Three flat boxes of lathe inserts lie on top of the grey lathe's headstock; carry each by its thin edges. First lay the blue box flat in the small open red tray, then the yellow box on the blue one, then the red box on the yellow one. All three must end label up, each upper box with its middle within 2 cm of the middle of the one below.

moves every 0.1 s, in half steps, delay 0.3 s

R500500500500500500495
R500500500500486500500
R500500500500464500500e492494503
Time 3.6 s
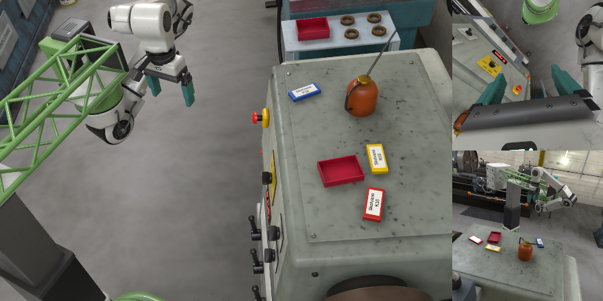C549 R441700467500600500412500548094e440683541

R498498500500440500500e494496501
R500500498500422500500e498498500
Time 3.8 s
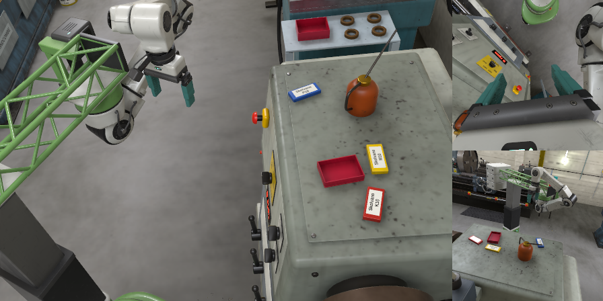C549 R442700467500600500412500547094e440683541

R500500500500412500495e502502498
R500500500500410500500e500500500
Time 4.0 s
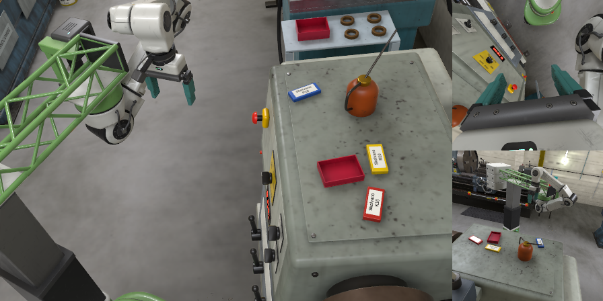C549 R441700467500600500405500532092e438683542

R500498500500410500495e504502499
R498498500500408500500e498498500
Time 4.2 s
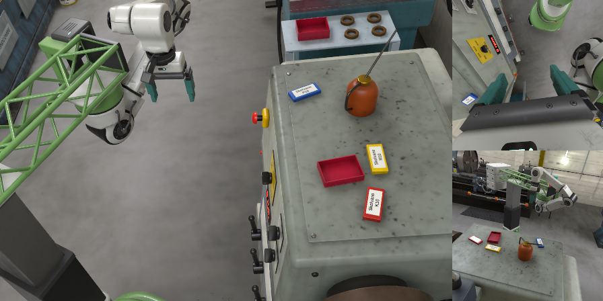C549 R442700467500600500400500503085e438682542

R500500498500418500495e498498500
R500500500500432500500e502502500
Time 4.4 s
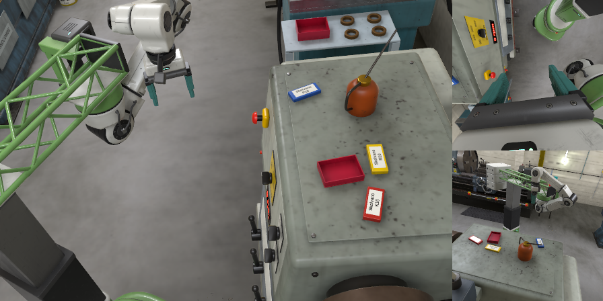C549 R442700467500600500405500470080e438683542

R516502504498450498495e507512505
R542508516497468495500e506522515
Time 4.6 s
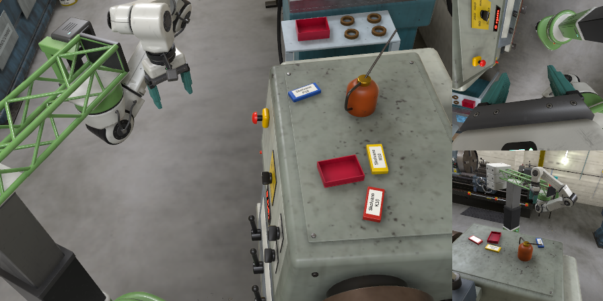C549 R441700467500600500419500441075e438682542

R569512526493474491495e503530525
R590516533492472487500e494530531
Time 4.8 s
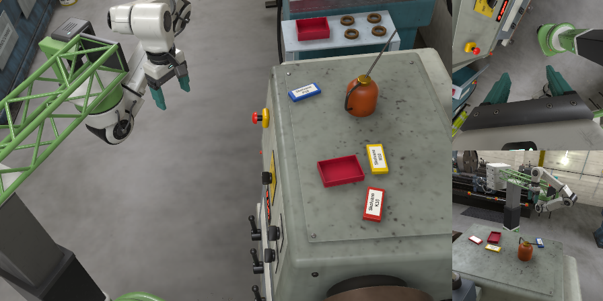C549 R442700467500600500434500425070e438682542

R602520536492468485496e475514533
R606520539494466485500e476510529
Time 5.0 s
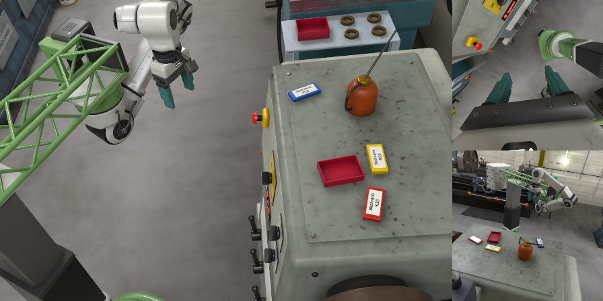C549 R447701469502600498443500418065e439684543

R606518539494466483500
R608520539494466483500
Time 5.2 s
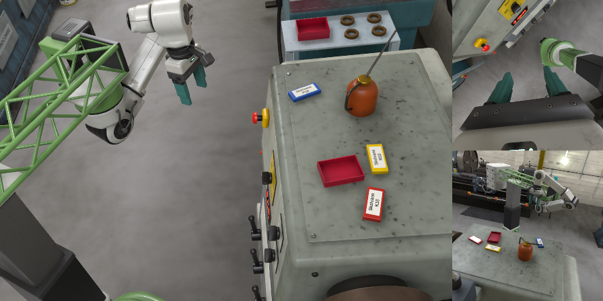C549 R457703473507600496452500412060e439688546

R608520539496466483500
R606520539498466482500
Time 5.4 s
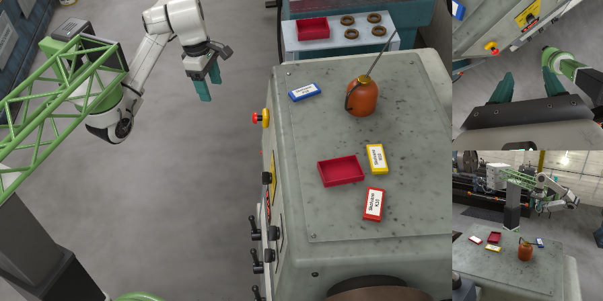C549 R468705477512599495464500407060e436689549

R606520539498466482500e512518502
R606520539498466482500e516520498
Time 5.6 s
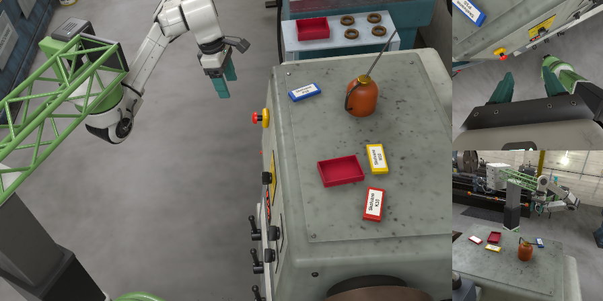C549 R480708481518598495475499403060e436691551

R606524539500466482500e519518495
R602528536502466482500e521516493
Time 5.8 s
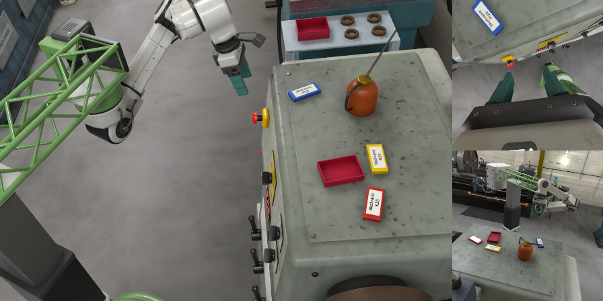C549 R491710485525597497488500401060e437693551

R598534536502468482500
R596538533502470482500
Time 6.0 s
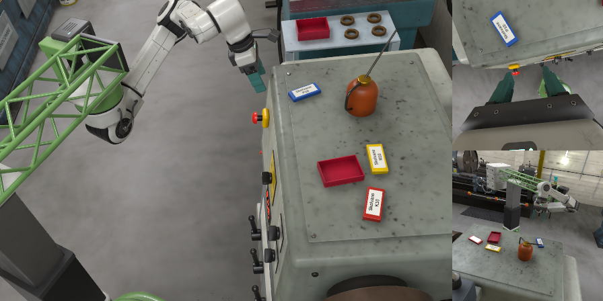C549 R502712489531595500500500400060e438695551

R587536530504472484500
R571532524504476486500
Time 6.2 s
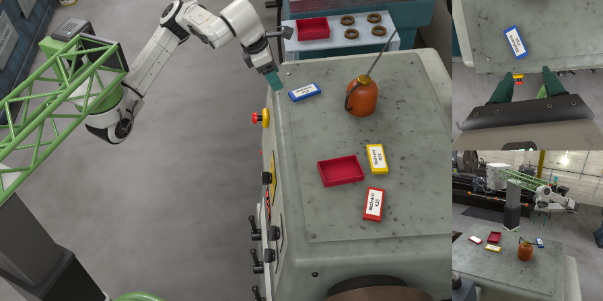C549 R512715493536593504513500401060e441697550

R552528519503484490500
R533526513501490494500
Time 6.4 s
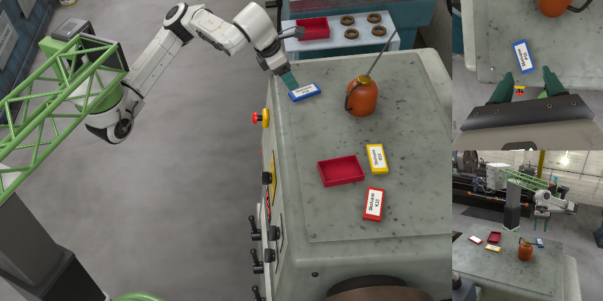C549 R522720496540591509523500403060e443698549

R518518504501494496500
R506508501
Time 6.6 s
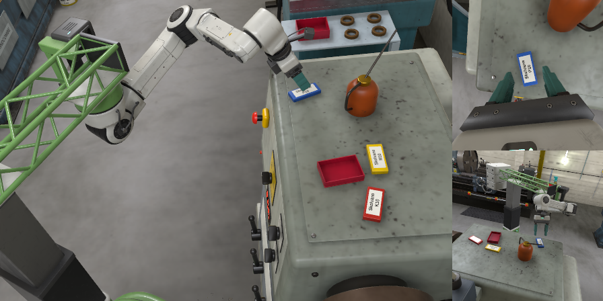C549 R529723499543589514531500405060e446700548

R500502498
hold
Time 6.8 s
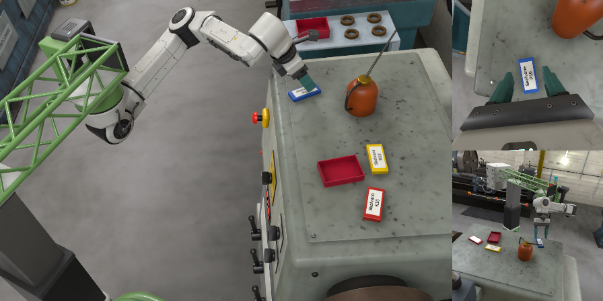C549 R532726500543589515534500406060e447701547

hold
R500500500500500500495
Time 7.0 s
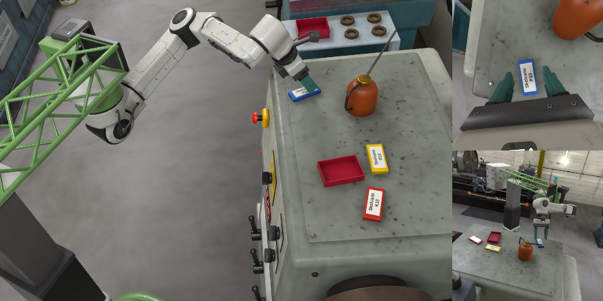C549 R532726500544588516535500406060e447702547

R500510502
R499524504
R499532504502500500500
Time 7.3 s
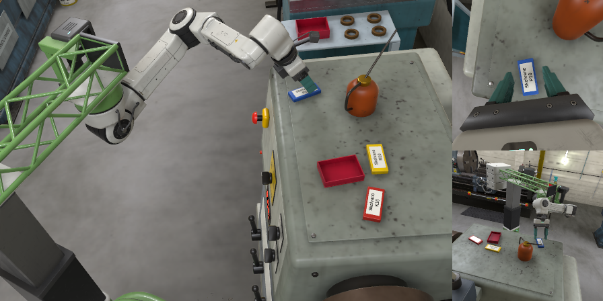C549 R532726500544588516535500406060e447702547

R498532502502500500495
R500524500
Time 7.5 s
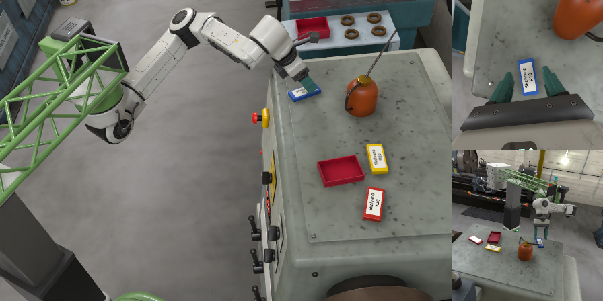C549 R532727500544588516535499406060e447702547

R500518500
hold
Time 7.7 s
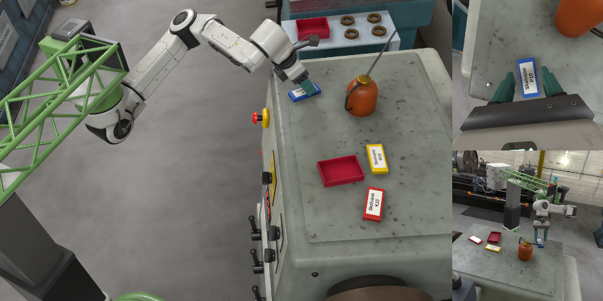C549 R532731500544588516535500406055e447704548

hold
hold
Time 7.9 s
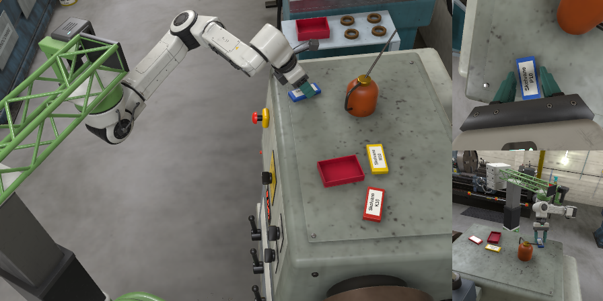C549 R532733500544588517535500406050e447705549

R500500500500500500495
hold
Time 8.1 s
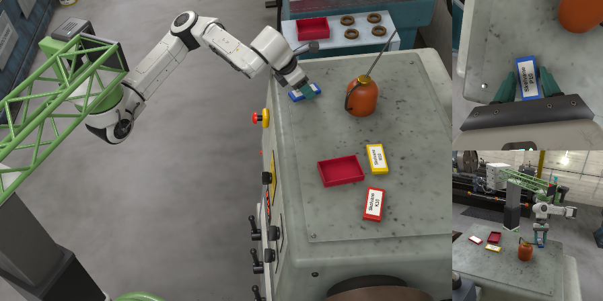C549 R532735500544588516535500406050e447706549

hold
hold
R498498500500500500495
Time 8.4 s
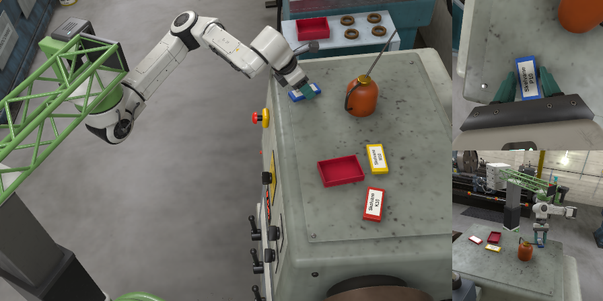C549 R532735501544588516535500406050e447706549

hold
R500498500500500500495
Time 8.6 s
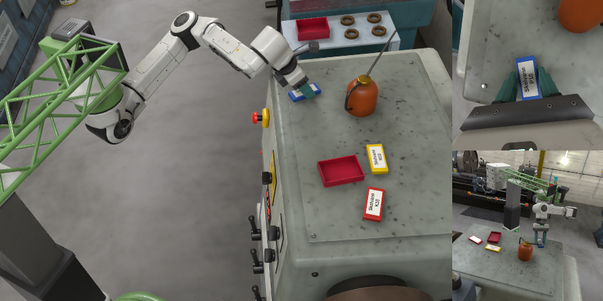C549 R532735501544588516535500406045e447706549

hold
hold
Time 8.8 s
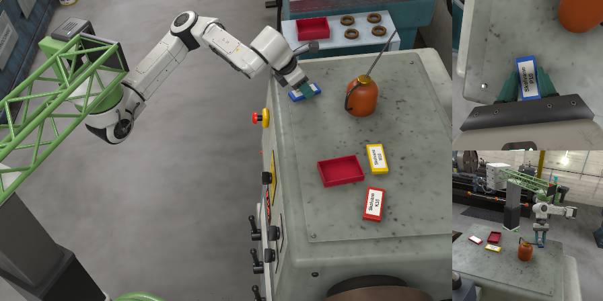C549 R532735501544588516535500406040e447706549

R498500500500500500505
hold
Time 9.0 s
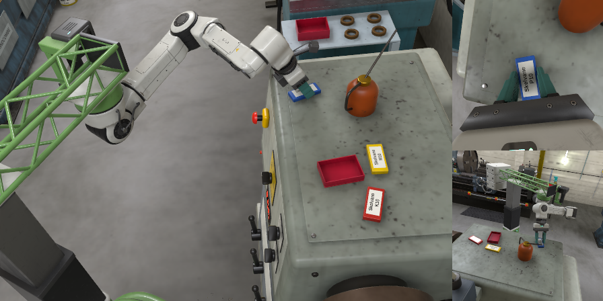C549 R532735501544588516535500406039e447706549

hold
hold
R500482498
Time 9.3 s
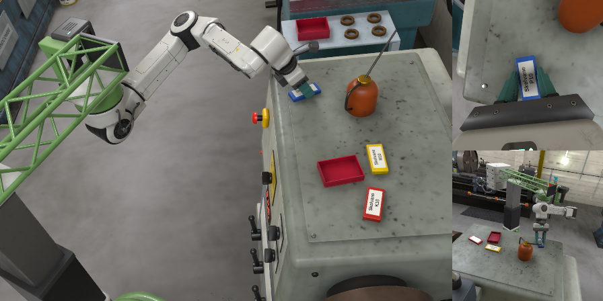C549 R532735501544588516535500406039e447706549

R501464496
R503448478500502500500e511480477
R506448458500504500500e521478465
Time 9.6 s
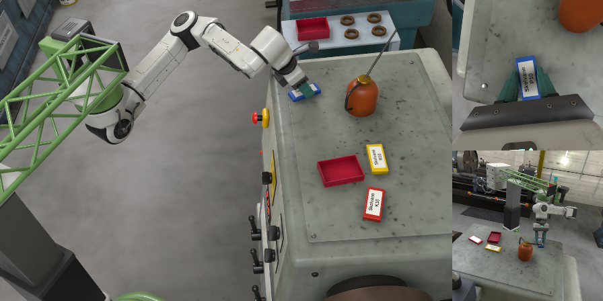C549 R532735501544588516535500406039e447706549

R512464427500506500500
R517484405500508498500
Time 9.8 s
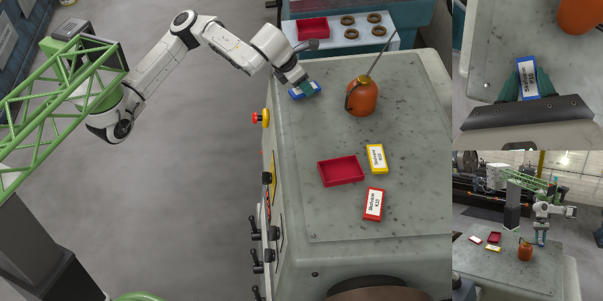C549 R532731500544588516535500406039e447704548

R519498394500508498500
R519500394500508500500
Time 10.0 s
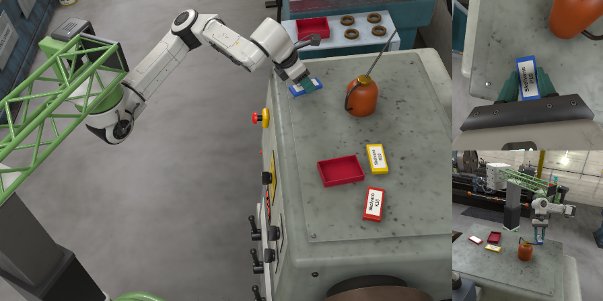C549 R533726496544588516533500406039e449702545

R519498392500508500500
R519498392500508500500
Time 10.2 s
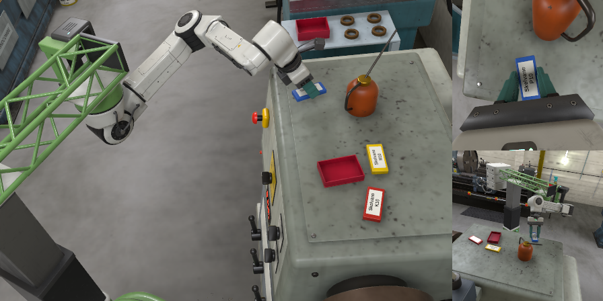C549 R534724487545588515531500405039e453700539

R519498392500510498500
R519500394500510498500
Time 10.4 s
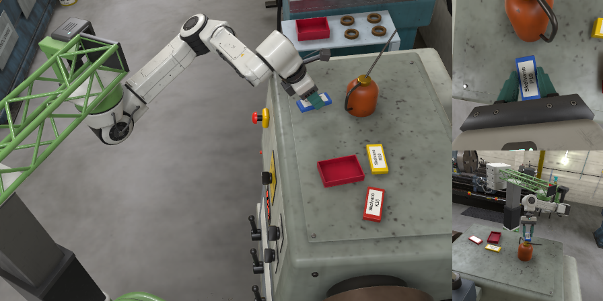C549 R536724475545588513528500404039e458699531

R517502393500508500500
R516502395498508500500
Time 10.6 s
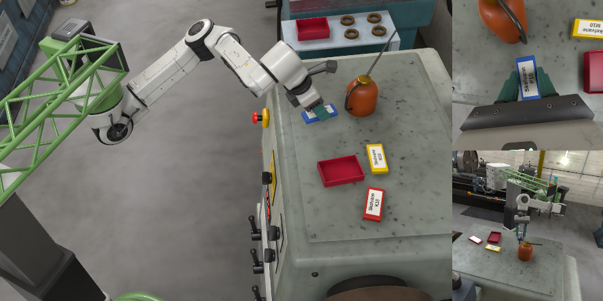C549 R538724464545588512525501403039e462698522

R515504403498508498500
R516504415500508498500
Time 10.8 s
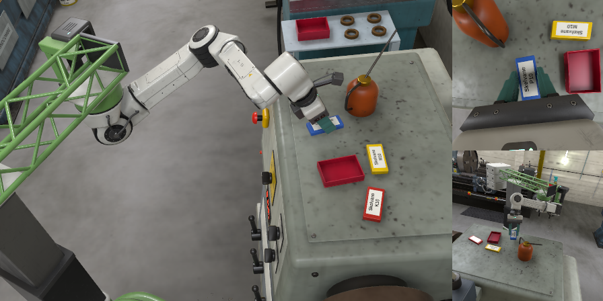C549 R540724453546588511522501402039e465698513

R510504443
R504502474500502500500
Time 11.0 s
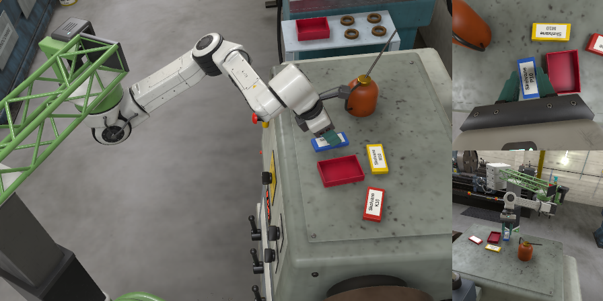C549 R542725442546588509519500402034e468698504

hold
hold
